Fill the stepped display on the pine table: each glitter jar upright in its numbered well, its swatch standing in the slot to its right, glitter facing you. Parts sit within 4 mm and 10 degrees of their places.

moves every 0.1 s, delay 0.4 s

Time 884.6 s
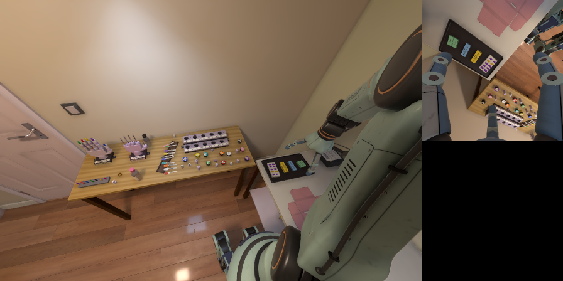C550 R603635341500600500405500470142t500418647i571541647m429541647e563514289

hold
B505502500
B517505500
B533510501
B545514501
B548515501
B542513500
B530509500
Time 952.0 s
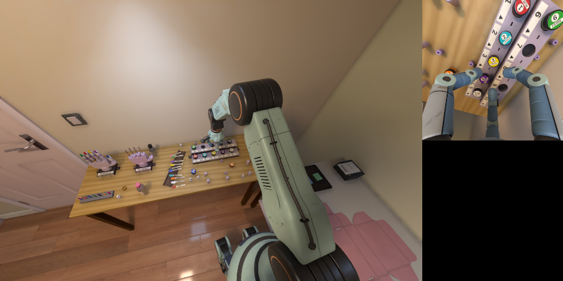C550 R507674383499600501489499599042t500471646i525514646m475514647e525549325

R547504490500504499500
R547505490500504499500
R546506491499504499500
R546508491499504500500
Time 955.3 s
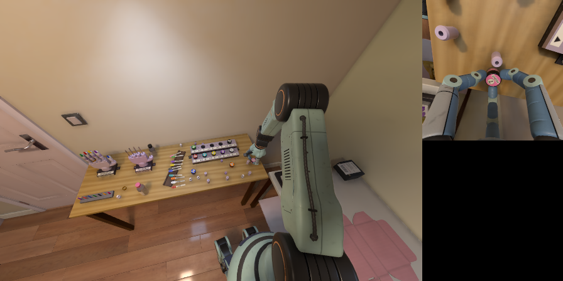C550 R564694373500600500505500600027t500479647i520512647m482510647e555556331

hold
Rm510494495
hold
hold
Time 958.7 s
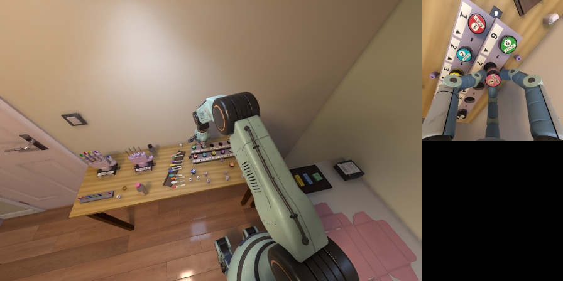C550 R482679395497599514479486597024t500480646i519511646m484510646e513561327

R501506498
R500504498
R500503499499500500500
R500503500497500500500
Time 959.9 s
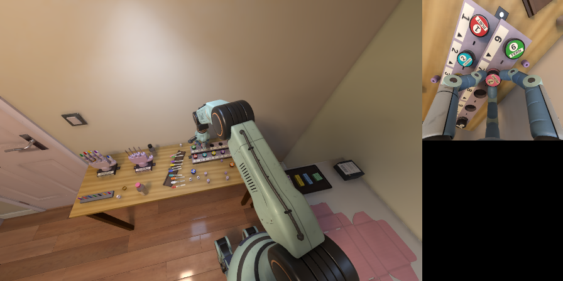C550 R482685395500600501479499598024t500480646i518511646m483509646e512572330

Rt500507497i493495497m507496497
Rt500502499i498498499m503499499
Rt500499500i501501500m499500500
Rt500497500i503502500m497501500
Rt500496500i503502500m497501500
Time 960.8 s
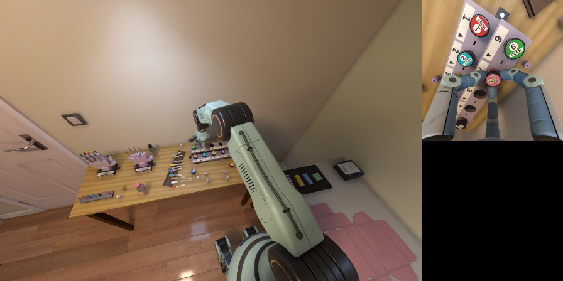C550 R482685395500600500479500598028t500478646i520512646m482510647e512572331

R499496500
R499491499t500496500i503502500m497502500
R498483494500497500500m497502500
R496478487500493500500
R493478478500487500500
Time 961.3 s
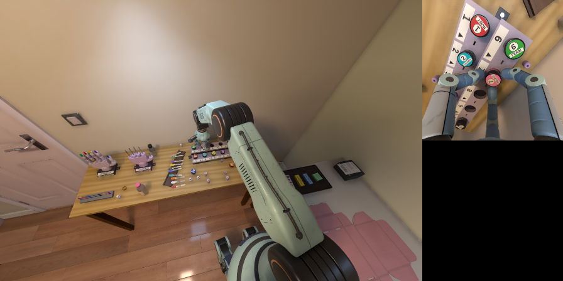C550 R482685395500600500479500598035t500475646i522513646m478512647e512572330

R491481471500481500500
R489487466500475500500
R488493463499472499500
R487498461499470499500
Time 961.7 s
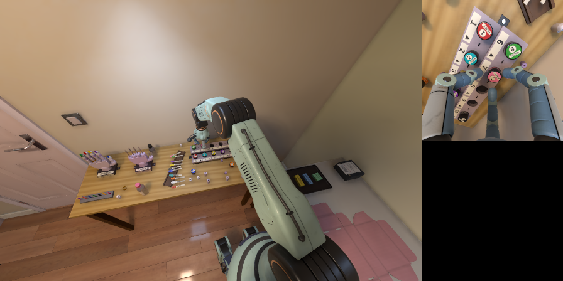C550 R481678391499600500472500596042t500471646i525514646m475514647e512562327

R487503462500471500500
R487508461500471500500
R488512463499472500500
R489516467499475500500
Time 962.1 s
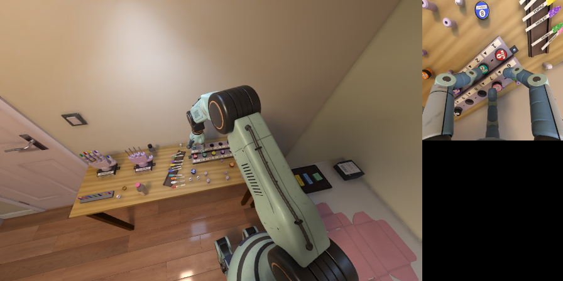C550 R476673376500600500439500579042t500471646i525514646m475514647e509551319

R491518473500480500500
R494516481500488500500
R496512488499494500500
R498506495
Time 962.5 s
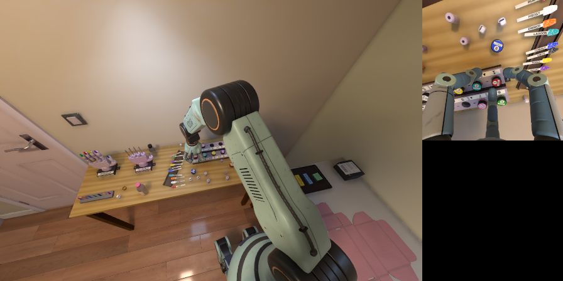C550 R471677359500600500411500546042t500471646i525514646m475514647e505547315

hold
hold
R501504500
R501509500
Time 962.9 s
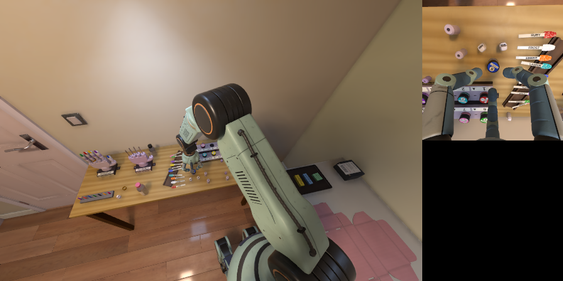C550 R469683352500600500405500531042t500471646i525514646m475514647e502549314

R500515500
R500518501
R500519501
R501517500
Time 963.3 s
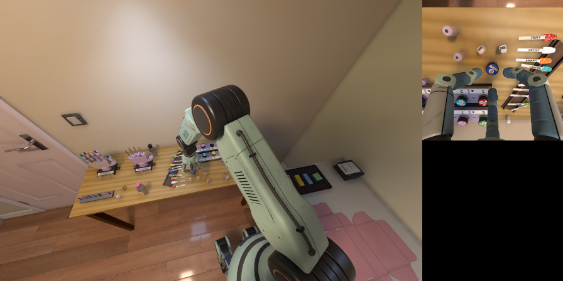C550 R469685352500600500405500531042t500471646i525514646m475514647e502550315

R501512499
R500507500
hold
R500501500
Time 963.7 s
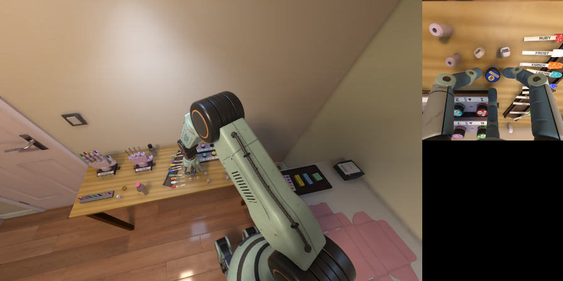C550 R469693352500600499405500531042t500471646i525514646m475514647e500556317

Rt500505500i496498500m505498500
hold
Rt500505500m505498500
Rt500505500i496498500m504497500
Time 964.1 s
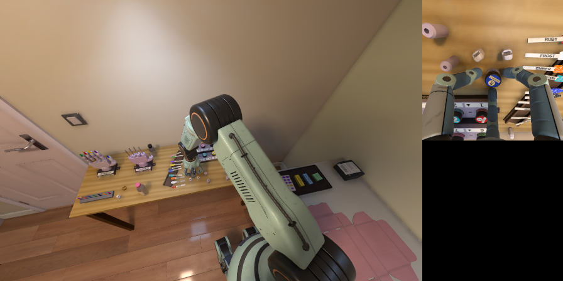C550 R469694352500600500405500531042t500471646i525514646m475514647e499558318

Rt500505500m504497500
Rt500505500i496498500m504497500
Rt500502500i496498500m505497500
Rt500502499i498499499m503498498
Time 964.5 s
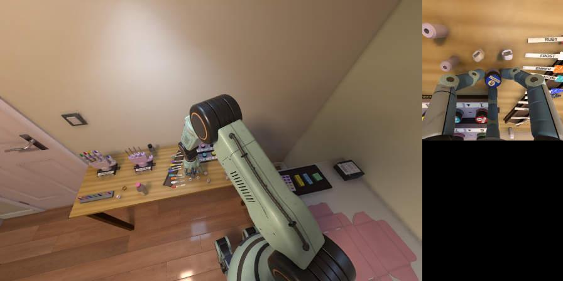C550 R469694352500600500405500531031t500477646i521512646m480512647e499558318

Rt500505497i494496497m507496496
Rt500509496i490494495m511494494
Ri489494495
hold
Rt500506498i491495496m509494496
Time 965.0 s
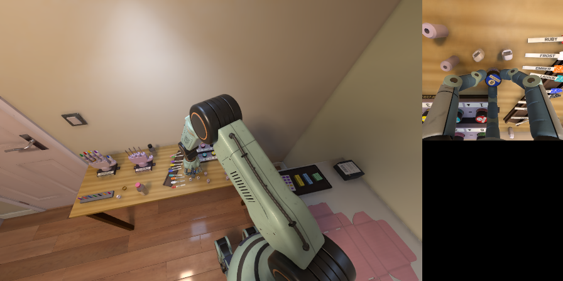C550 R469694352500600500405500531026t500479647i519511647m482510647e500558318

Rt500505498i493496497m507495497
hold
Rm507496497
R500496501
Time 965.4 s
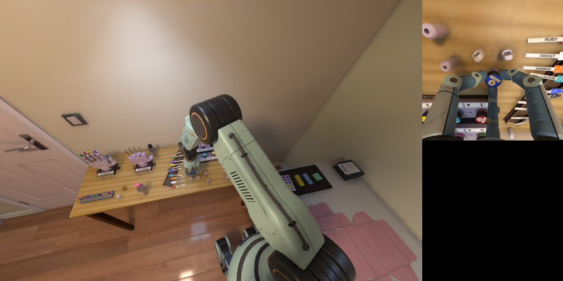C550 R469694352500600500405500531025t500481646i519511646m483510646e499558318

R501490502
R504482505501503500500
R507475510501506501500
R511474518501512501500
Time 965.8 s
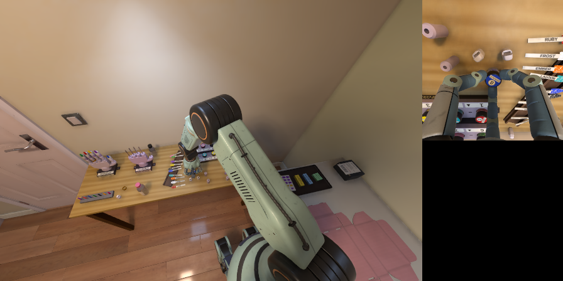C550 R469694352500600500405500531025t500480646i519511646m483510647e500557317

R515475525501517501500
R518478529502521502500
R520482530503523502500
R521485533503525502500
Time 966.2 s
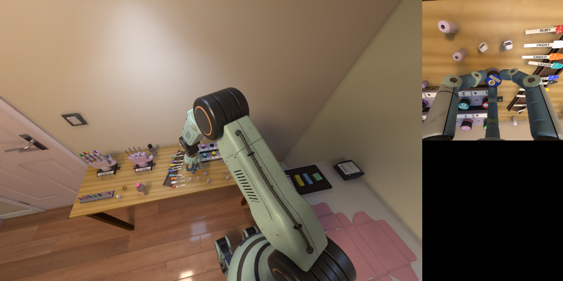C550 R472684357499600501408498540025t500480646i519511646m483510647e504551316

R521488534502525502500
R522492534502524502500
R522494534503524502500
R522499533503524502500
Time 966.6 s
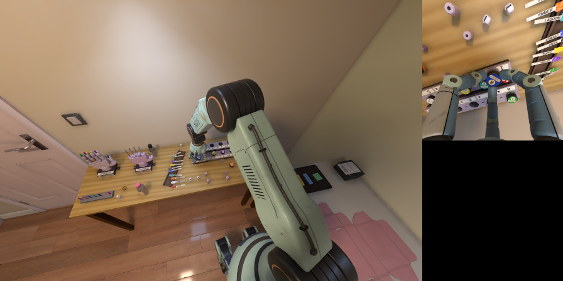C550 R480676370497600505427494568025t500480646i519511646m483509646e511547318

R521503534503523502500
R519508532503520502500
R516512527502515501500
R512513518501509501500
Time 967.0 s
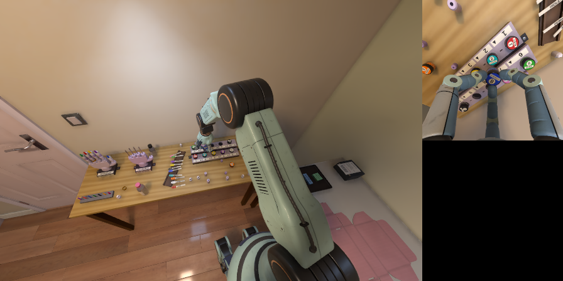C550 R489674385496599510457490590025t500480646i519511646m483509646e517550323

R507510509501504500500
R503505504
R500501501501500500500
hold
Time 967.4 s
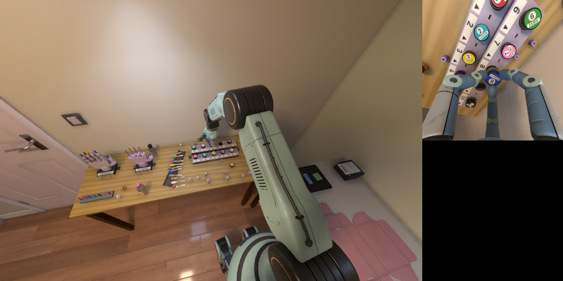C550 R496678397497599512479487597025t500480646i519511646m483509646e520558328

hold
R500502500
R500503500
R500505499
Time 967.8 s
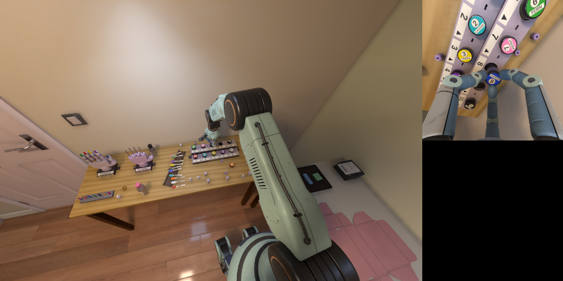C550 R497679398497599514480486597025t500480646i519511646m483509646e521559329

R500506499
R500506498
R500504498
R501504499499500500500
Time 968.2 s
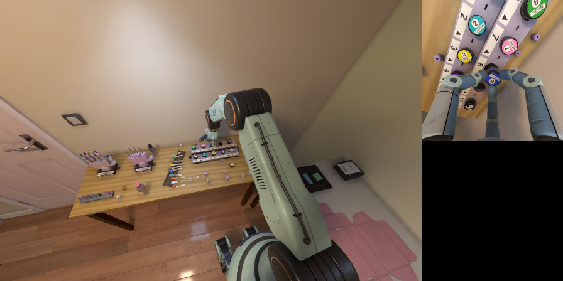C550 R497681398497599514480486597025t500480646i519511646m483509646e520559329

R501503500497500499500
R500504502494500499500
R499504503492500499500
R499503503493500498500
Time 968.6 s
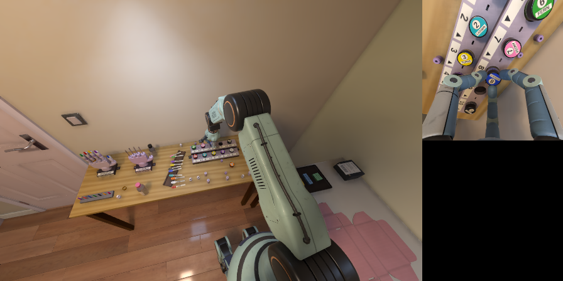C550 R497683397497599513480486597025t500480646i519511646m483509646e520561329

R500502502494500498500
R500502501496500499500
Ri493495497m508498497
hold
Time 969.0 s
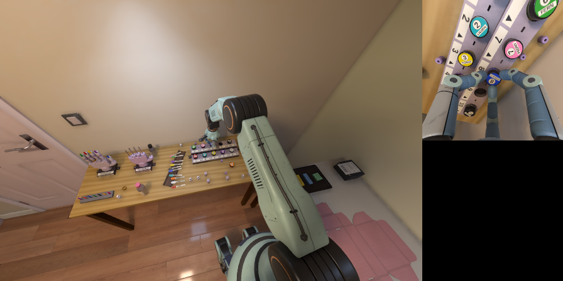C550 R497684398499600503480496598025t500480646i519511646m483509646e520567332

hold
Rt500502499i496498498m503498498
Rt500499500i499500500m500499500
Rt500498500i502501500m498501500
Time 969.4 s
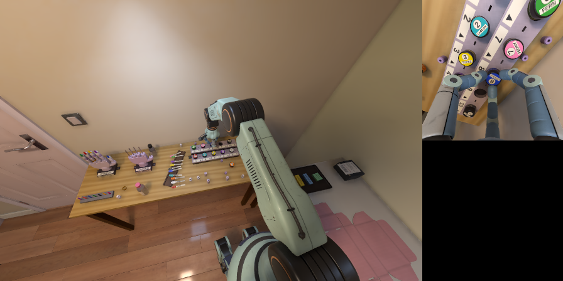C550 R497685398500600500480500598024t500481646i519510646m483510646e520569333

Rt500496500i503502500m496502500
Ri503502500
Rm497502500
Rt500498500i500501500
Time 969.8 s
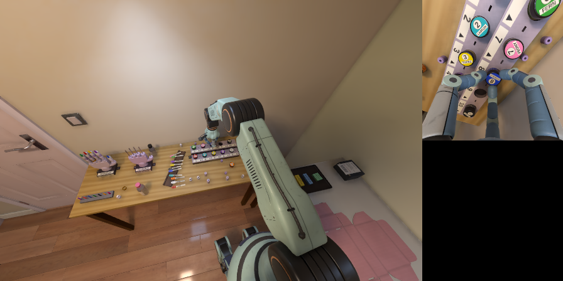C550 R497685398500600500480500598027t500479646i520511646m482510647e520569332

hold
R500497500m499501500
R500493500
R503486497t500496500i503501500m496502500
R507479492500499500500
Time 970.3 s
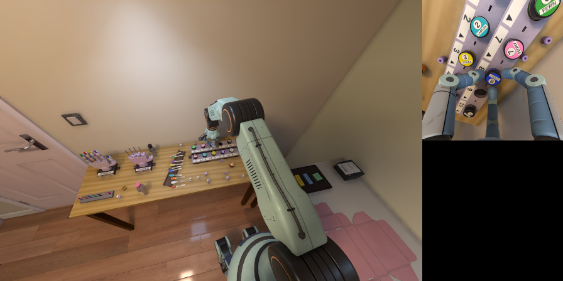C550 R497685398500600500480500598034t500475646i522513646m479512646e520569332

R513476486
R520479479500499500500
R524486474500498500500
R527492471499497500500
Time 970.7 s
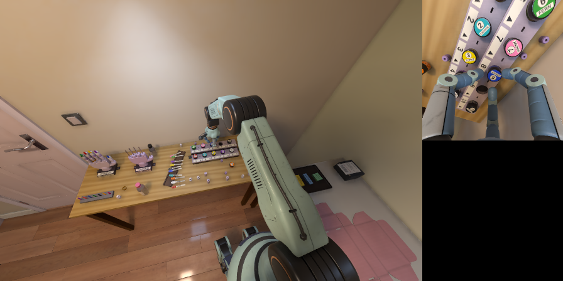C550 R499679396500600500479500598040t500472646i524514646m476514647e521563331

R528497470
R528502469499498500500
R528507470500497500500
R528511470500497500500
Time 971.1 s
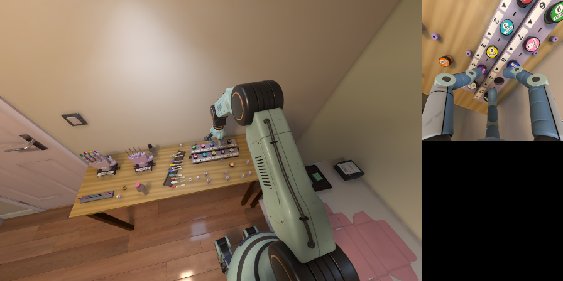C550 R508672386500600500476499597042t500471646i525514646m474514647e526550325

R525514473
R522518476499498499500
R517519482
R511515489
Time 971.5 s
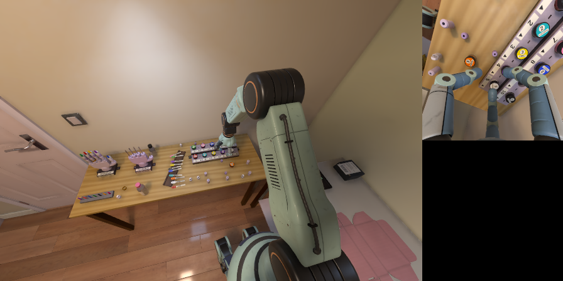C550 R521675373499600501473499596042t500471646i525514646m474514647e532542322

R506510494500500500500
hold
hold
hold
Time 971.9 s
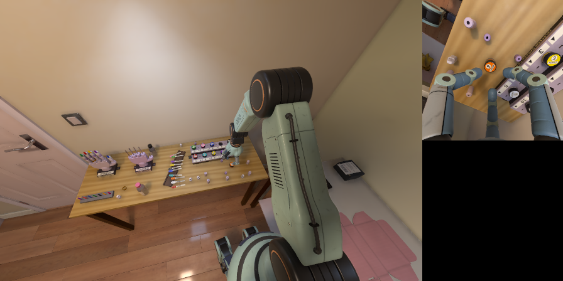C550 R529682365500600500471500596042t500471646i525514646m474514647e534543323

R499506501
R498513501
R498520500
R499523500
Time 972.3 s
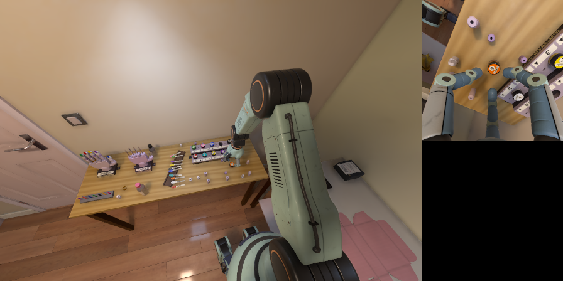C550 R529683364500600500471500596042t500471646i525514646m474514647e535544324

R499518500
R500512500
R500506500
hold
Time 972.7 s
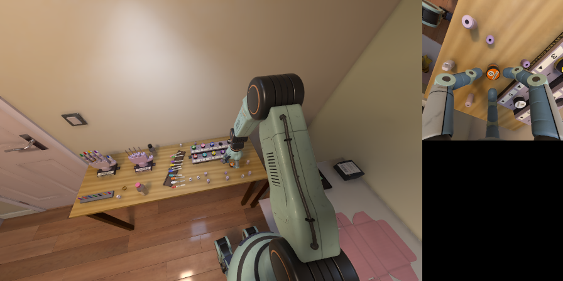C550 R529691364500600500471500596042t500471646i525514646m474514647e534550327

hold
Rt500504500i496498500m504498500
hold
Rt500504500i496498500m504498500
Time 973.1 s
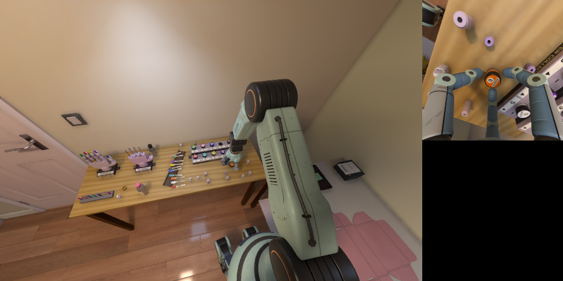C550 R528694364500600500471500596042t500471646i525514646m474514647e533552329

Rt500504500i496498500m504498500
Rt500504500i496498500m504498500
Rt500504500i496498500m504498500
Rt500504500i496498500m504497500
Rt500504500i500499500m501500500
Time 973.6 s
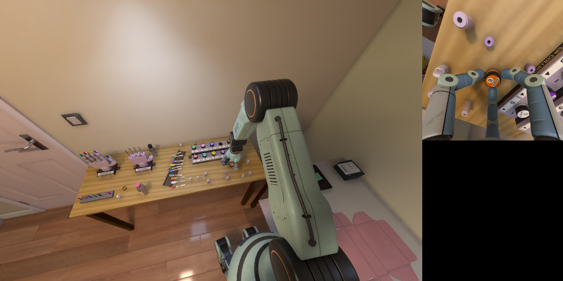C550 R528694364500600500471500596033t500476646i521512646m479512647e533552329

Rt500502499i497498498m504498498
Rt500505498i492496496m508496496
Rt500508496i488493494m512493494
hold
Ri489494495
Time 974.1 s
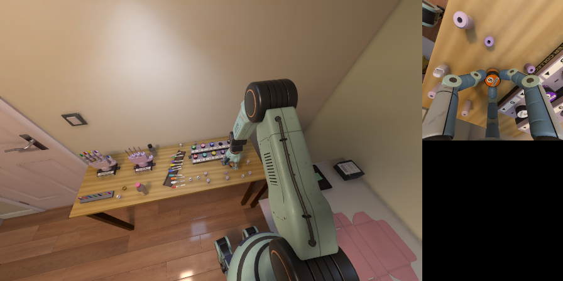C550 R528694364500600500471500596027t500479647i519511647m481511647e533552329

Rt500507497
hold
hold
R500495501
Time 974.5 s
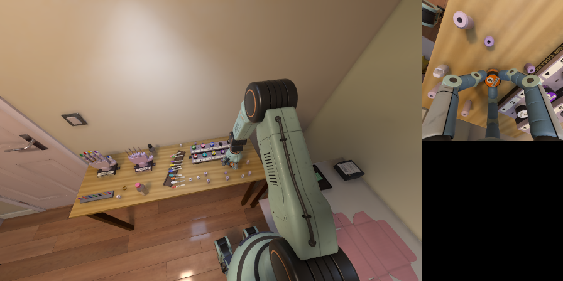C550 R528694364500600500471500596024t500480646i517510646m482510646e533552329

R499490502
R498483506
R495477511501501500500
R492474518502501501500
R490475523503502501500
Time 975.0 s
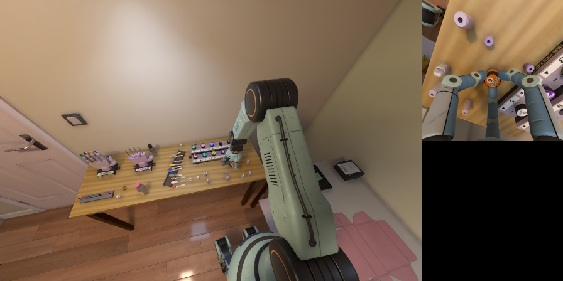C550 R528692365500600500471500596024t500480646i517510646m482510646e533551328

R488478527503502501500
R486481529503502501500
R485484532504502501500
R485488533504502501500
